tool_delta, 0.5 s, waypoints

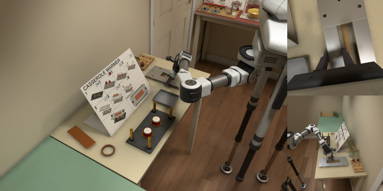R 150 991 1262, -33 92 21, 52 -1 86, 41. Base. Camera 1011, -1 66 75, 100 1 0

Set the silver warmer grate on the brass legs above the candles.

R515499461500500501490 B500500500
